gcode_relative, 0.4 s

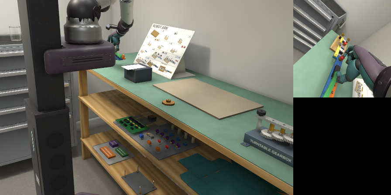R 473 564 965, -1 15 -99, -1 99 15, 39, tips 14 10 115, 15 84 116, 6 44 74, -10 40 66, -22 39 59. Base. Camera -329 -950 1301, 54 76 -36, 82 -57 4

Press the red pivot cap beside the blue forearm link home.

G91 G1 X-0.2 Y-0.5 Z10.1 A-0.1 B0.1 C0.4 S39.3
M100 (thumb) 1.1 0.3 0.0
